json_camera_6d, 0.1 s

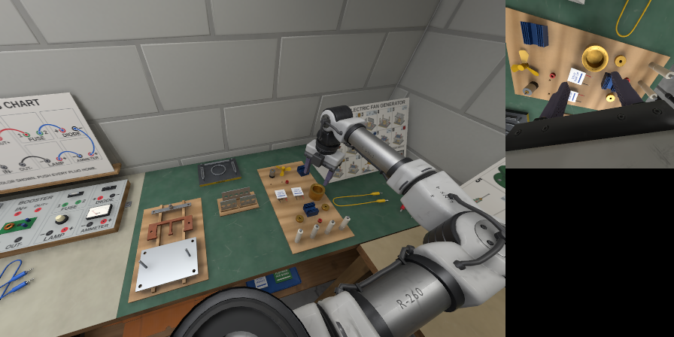R 227 26 664, 0 72 69, 69 50 -52, 70. Base. Camera 591, 0 -72 -69
{"arm": {"position": [0.227, 0.026, 0.664], "rotation": [0.726, -0.472, 0.501, 0.688, 0.503, -0.523], "gripper": 0.070}, "base": [0.000, 0.000, 0.000]}

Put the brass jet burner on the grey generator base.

{"arm": {"position": [0.244, 0.036, 0.680], "rotation": [0.761, -0.450, 0.468, 0.649, 0.523, -0.552], "gripper": 0.070}, "base": [0.000, 0.000, 0.000]}
